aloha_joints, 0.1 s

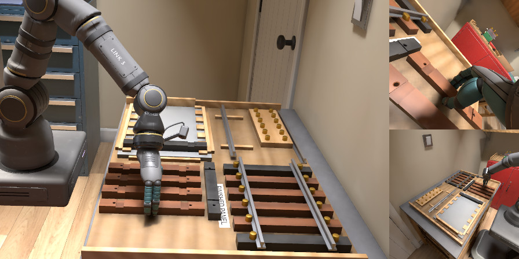R joints 7 13 -17 121 -49 42 102, 385 -233 36, 0 0 -100, 1 -100 0, 32, tips 13 17 105, 18 61 105, 3 62 106. Torso joints 463. Base. Camera 406 -1036 578, 6 91 -41, 100 -4 6
[0.114, 0.218, -0.295, 2.119, -0.847, 0.726, 1.789, 0.39, 0.013, 0.017, 0.105, 0.018, 0.061, 0.105, 0.003, 0.062, 0.106, 0.463, 0.000, 0.000, 0.000]

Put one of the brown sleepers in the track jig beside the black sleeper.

[0.113, 0.218, -0.296, 2.120, -0.847, 0.725, 1.789, 0.28, 0.014, 0.028, 0.105, 0.019, 0.056, 0.106, 0.003, 0.056, 0.107, 0.463, 0.000, 0.000, 0.000]
